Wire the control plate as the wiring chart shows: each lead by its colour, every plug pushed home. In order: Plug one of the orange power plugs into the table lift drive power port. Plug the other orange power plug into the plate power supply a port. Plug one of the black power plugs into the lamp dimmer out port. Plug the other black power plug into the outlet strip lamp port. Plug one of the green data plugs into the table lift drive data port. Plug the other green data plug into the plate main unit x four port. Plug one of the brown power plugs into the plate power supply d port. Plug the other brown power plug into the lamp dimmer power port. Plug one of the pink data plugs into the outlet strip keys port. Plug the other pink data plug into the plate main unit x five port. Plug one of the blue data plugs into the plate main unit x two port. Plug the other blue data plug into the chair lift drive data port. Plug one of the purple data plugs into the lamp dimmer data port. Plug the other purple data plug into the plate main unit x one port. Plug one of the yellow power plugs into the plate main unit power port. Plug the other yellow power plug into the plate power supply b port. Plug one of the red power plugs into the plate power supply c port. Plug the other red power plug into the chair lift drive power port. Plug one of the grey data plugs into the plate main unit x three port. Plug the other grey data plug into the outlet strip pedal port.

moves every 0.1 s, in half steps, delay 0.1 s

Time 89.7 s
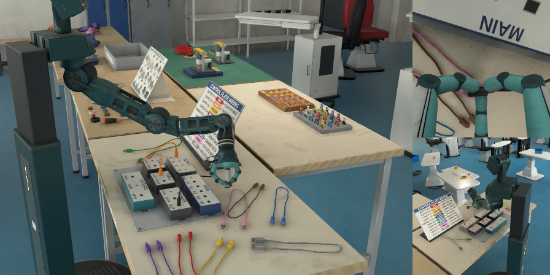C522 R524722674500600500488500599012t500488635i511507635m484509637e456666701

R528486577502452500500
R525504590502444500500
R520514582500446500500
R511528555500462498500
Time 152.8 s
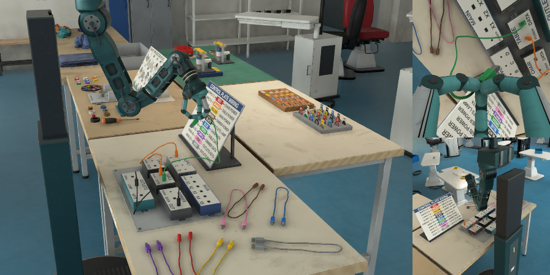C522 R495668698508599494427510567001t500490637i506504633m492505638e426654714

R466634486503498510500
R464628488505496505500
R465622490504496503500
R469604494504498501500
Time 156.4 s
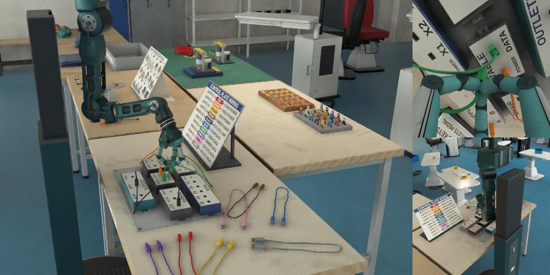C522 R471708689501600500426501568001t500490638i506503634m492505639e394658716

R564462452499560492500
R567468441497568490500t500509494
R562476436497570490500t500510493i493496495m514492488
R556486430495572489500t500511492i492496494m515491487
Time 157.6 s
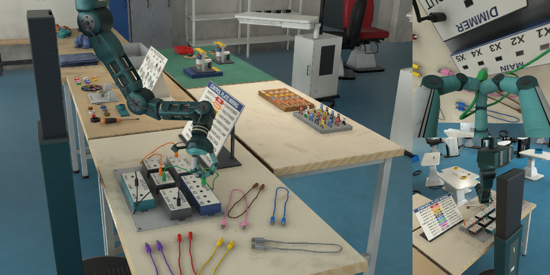C522 R502705652514597481556508582001t500490638i506503634m492505639e442646700

R499522496
R500512500t500508494i495497496m513493490
hold
hold
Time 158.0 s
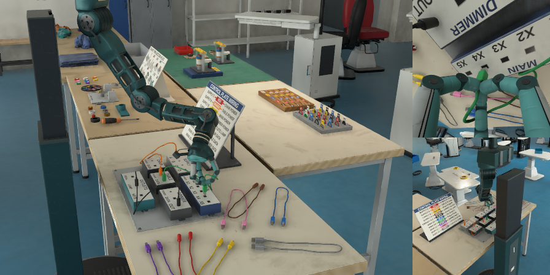C522 R503710649514597479565507576001t500490638i506503634m492505639e446643698

hold
hold
R498496500t500510493i494496495m514492488
R496494501t500511492i492495494m516491487
R496498501
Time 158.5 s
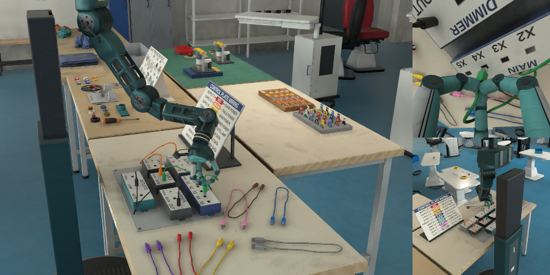C522 R503710650514597479565507576001t500490638i506503634m492505639e446644698

R498504500
Ri492495493m516491486
hold
hold
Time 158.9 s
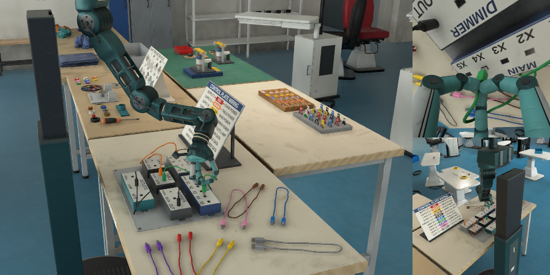C522 R502710650514597479565507576001t500490638i506503634m492505639e445644698

R502500500
R502502500
R502506502
R500508502
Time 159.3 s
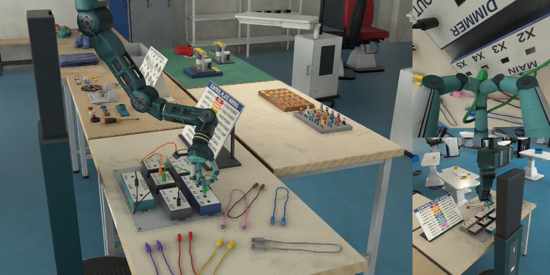C522 R503711649514597479565507576001t500490638i506503634m492505639e445644698

R500506500
R500506500
R500508500
R500508500500500502500
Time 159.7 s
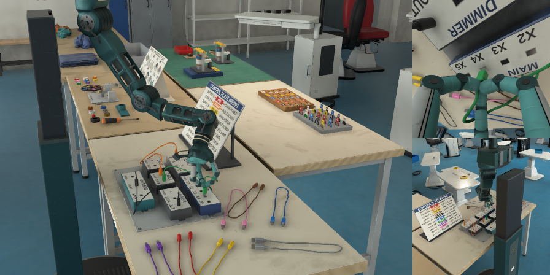C522 R503712650514597479565507576001t500490638i506503634m492505639e446643698

R498510500507500507500t500513491i490494492m518490485
R498512500515500510500t500514490i489494491m519489483
R498514500522502513500t500515489i487493489m521488481
R498518502522500515500
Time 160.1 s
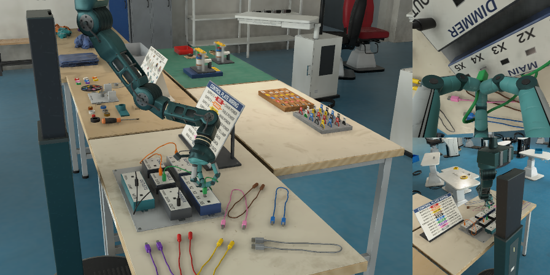C522 R503712649510598485565505576001t500490638i506503634m492505639e449641696

R496520502522500517500
R493520507522500515500
R491520509515500510500
hold
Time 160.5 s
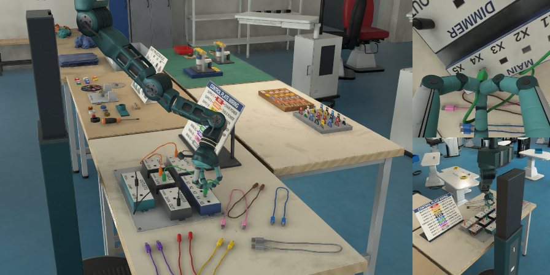C522 R504712648501600498565501576001t500490638i506503633m492505639e459629688

hold
hold
R490512513496500501500t500514490i489493491m519489483
R490506515489500495500
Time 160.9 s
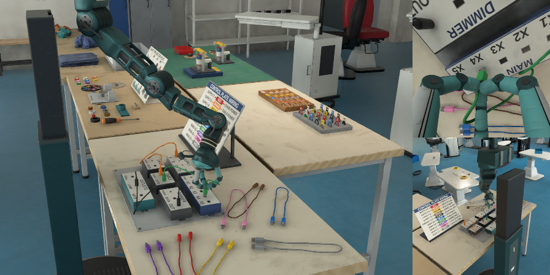C522 R504712648501600498565501576001t500490638i506503634m492505639e461626687

R490498515485498492500t500513490i490494492m518490484
R491490511482498488500t500512491m517490485
R495482507480498486500i491495493
R498476502478498487500t500509493i495497496m513492489
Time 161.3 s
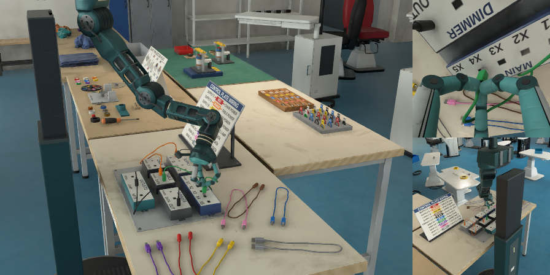C522 R503711650508599487564505577001t500490638i506503634m492505639e451639694

R500486502483498490500t500509494
R500502500m513493490
R500510500
hold
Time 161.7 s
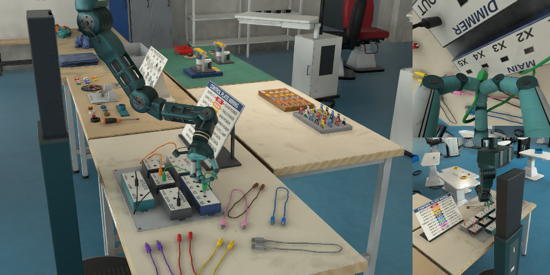C522 R503709650514596477564509577001t500490638i506503634m492505639e445644699

hold
R500500500
hold
hold
hold
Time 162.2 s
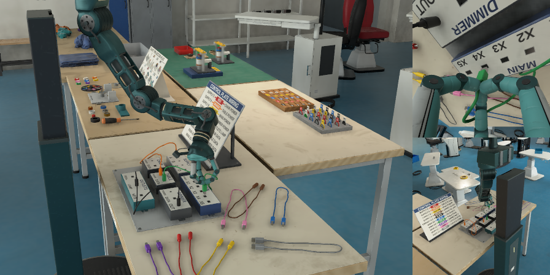C522 R503709650514596477564509577001t500490638i506503634m492505639e445644699

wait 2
R502504498t500510493i494496495m514492488
R504506498t500511492i492495494m516491487
R502506498
R500506498
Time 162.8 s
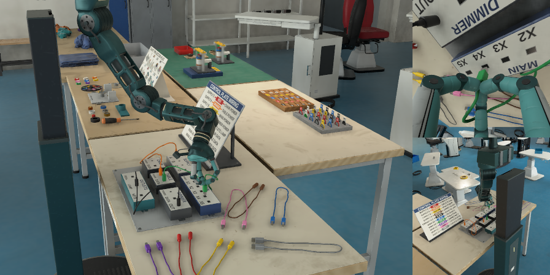C522 R503710649514596477564509577001t500490638i506503634m492505639e446644698

Rm516491486
R500502500
hold
hold
hold
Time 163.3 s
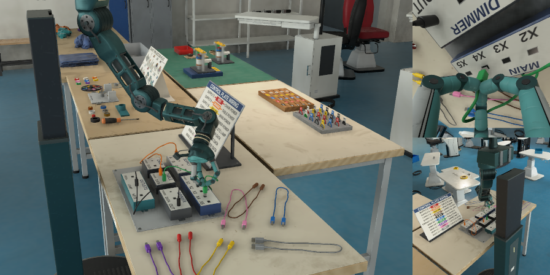C522 R503711649514596477564509577001t500490638i506503634m492505639e446643698

R500502502
hold
R500504500
R500506500
R500508500
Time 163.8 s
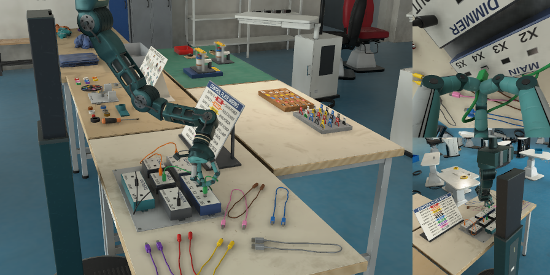C522 R503712649514596477564509577001t500490638i506503634m492505639e446643698

R500508500
R500508500
R500508500t500512491i491495493m517490485
R498508500509500505500t500513490i489494492m518489484
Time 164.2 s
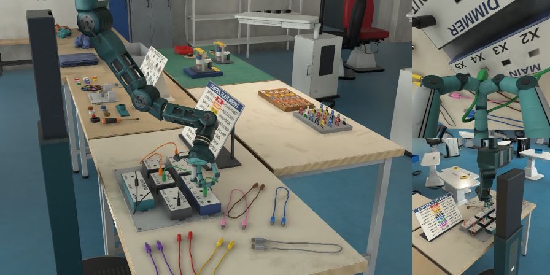C522 R503713649514596477564509577001t500490638i506503634m492505639e447643698

R498510500517500510500t500514489i488493490m520489482
R498510500522500513500t500515488i487493489m521488480
R496512501522500515500
R494514501524502515500
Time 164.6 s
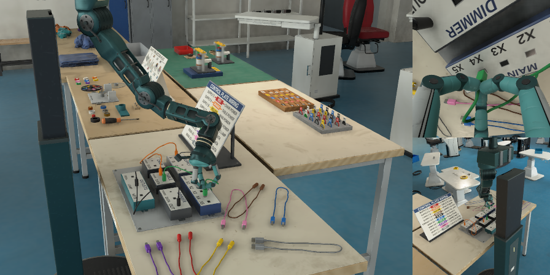C522 R503714649508599488563505577001t500490638i506503634m492505639e451639695

R492514503522502515500
R491514507516500512500
hold
hold
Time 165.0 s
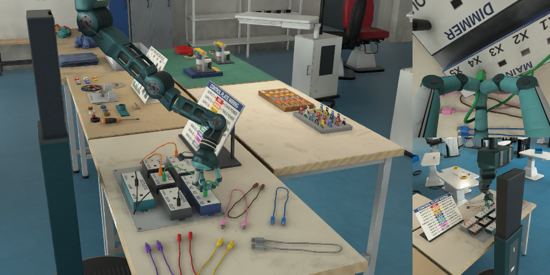C522 R504714649500600499564500577001t500490638i506504634m492505639e461627687

hold
R487516510t500517486i484491486m523487477
R483518512i484491485m524486476
R481522512505500505500t500518486
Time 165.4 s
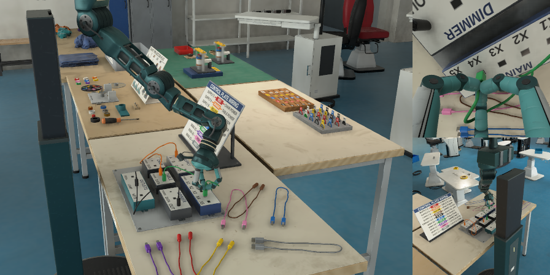C522 R503714649501600499564500577002t500490638i506504634m492505639e461626687

R479524513
R479520511503500506500
R477524513503500508500
R475526513
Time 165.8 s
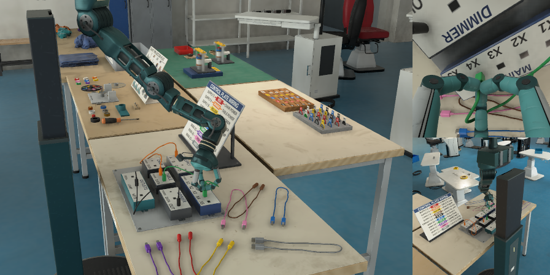C522 R503715650500600499564501577002t500490638i506503634m491505639e460627688

R475528513
hold
hold
hold
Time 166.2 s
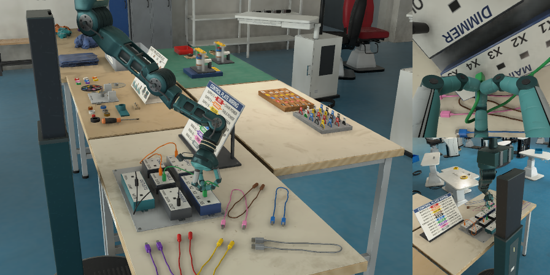C522 R503715650499600499563501577002t500490637i506504633m491505639e463624687

R487514508502500502500t500515488i486492488m522487479
R496502502500500500500t500505493i496498495m510494488
R500500502t500493499i508505502m496502496
Rt500488500i513507503m490506498
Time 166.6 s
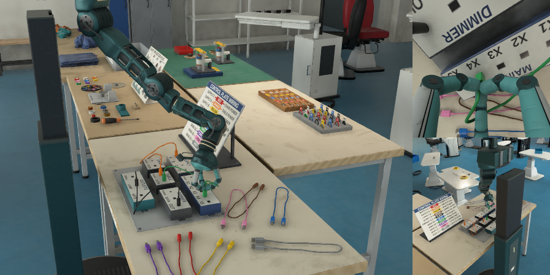C522 R503715650500600499564501577002t500490637i506503633m491505638e460628688

R500494500500500500500t500487501i515508504m489507499
R498488500t500493500i509505502
R498470500i503502501m494503501
R500448500t500501500
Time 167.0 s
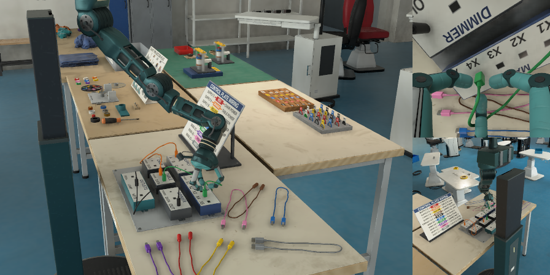C522 R503713650500600499564501577028t500477637i519511636m481511636e459629689

R500430500
R504424503
R525434525507504493500m502499500
R553446550512508484500
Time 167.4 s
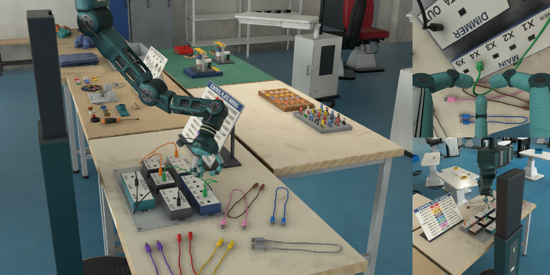C522 R504699650500600499564501577029t500478637i519511637m479512637e454635691

R572452574516508480500
R583454586517508478500
R585454594519508475500
R583454596519506473500
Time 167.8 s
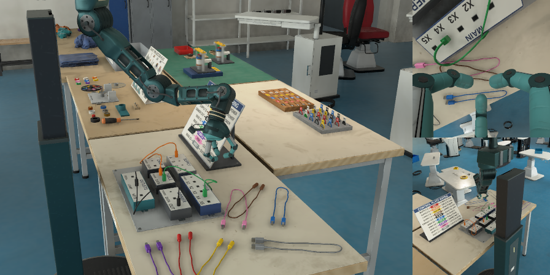C522 R519689667516598510567482572028t500478637i519511637m481511636e459632694

R579452599519506473500
R577452599517506474500
R573450602517508476500
R569448602519508475500
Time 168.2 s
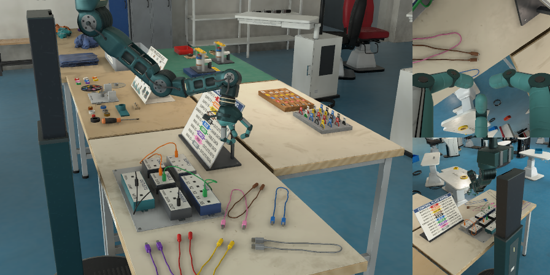C522 R536679688534592520565461565027t500478637i519511637m481511636e464629700

R565444603519508475500
R562442605517508478500
R555440604518508480500
R551440600518508480500
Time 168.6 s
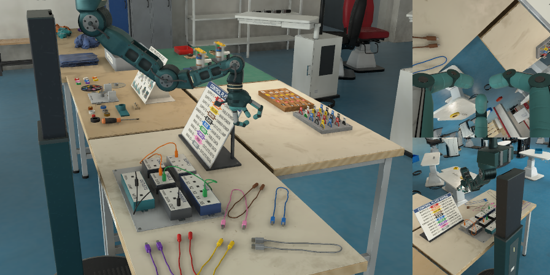C522 R550666710550582529561443555027t500478637i519511637m481511636e468625708

R541446587516508482500
R533454572512506484500
R519474542507504491500
R506490513
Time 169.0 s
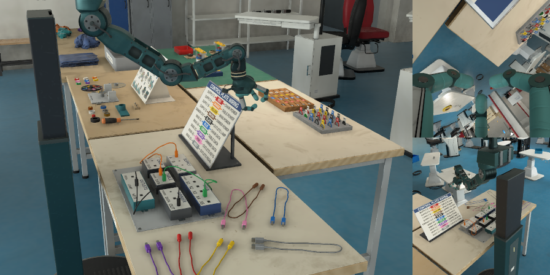C522 R559656728561572533556431546027t500478637i519511637m481511636e470622715

hold
hold
hold
hold
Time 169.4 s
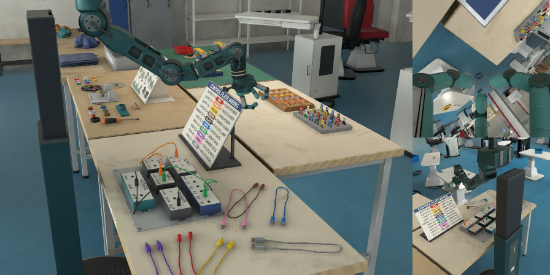C522 R559655728562571534556430545027t500478637i519511637m481511636e471622716

B497500498
B490500491
B480500481
B469501471
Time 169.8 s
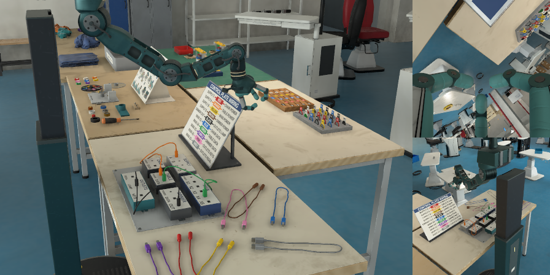C522 R558656725562572532557431544027t500478637i519511637m481511636e469622715

R491494493 B459501462
B450502455
B442503448
R496496499 B436503442
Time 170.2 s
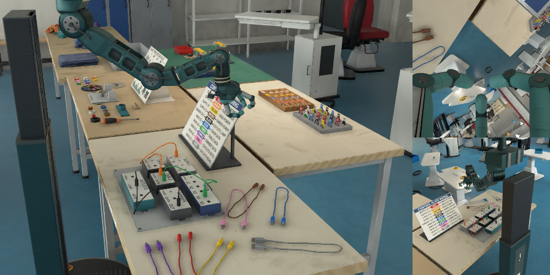C522 R540655698565571525562431537027t500478637i519511637m481511636e454622701

B433504439
R498498500 B432504436
B431504436
B432504439
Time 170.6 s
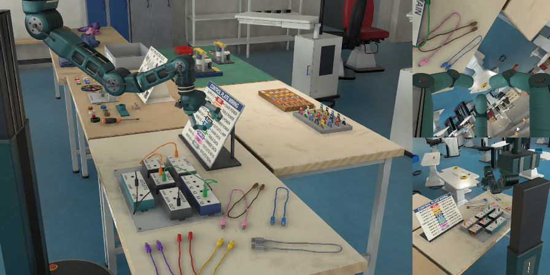C522 R508655662569571513567430525027t500478637i519511637m481511636e424622681

B436504441
R501500504 B441503445
B447503452
R504502503500500500500 B456502460
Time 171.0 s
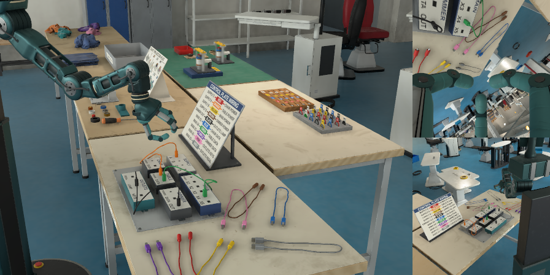C522 R472655635570571501570430514027t500478637i519511637m481511636e392622667

B465502468
R508504503 B475501478
B486501488
R508504503 B498501495
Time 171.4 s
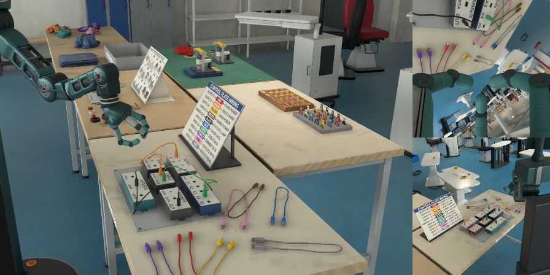C522 R452655624570571495571430507027t500478637i519511637m481511636e373622662

B509501491
B520500479
B531500465
R503504494 B541499455
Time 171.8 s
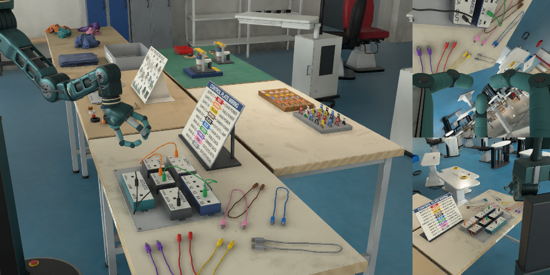C522 R455655619570571493571430506027t500478637i519511637m481511636e375622660

B549498447
R503504494 B556497440
B563496436
B567495433
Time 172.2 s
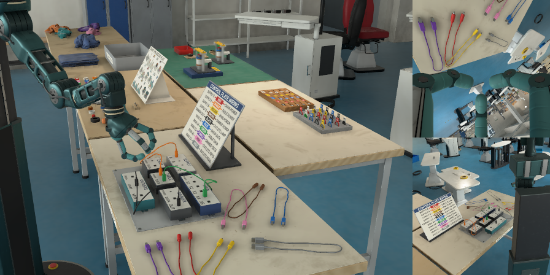C522 R461655590568571483571430495027t500478637i519511637m481511636e386622644

B569495432
R499502496 B570495432
B568495435
B565495437
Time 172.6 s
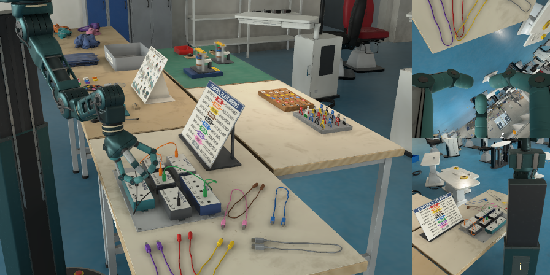C522 R463655549563571470569430481027t500478637i519511637m481511636e400622617

B560496443
B554496450
B546497458
R499496504 B537498468
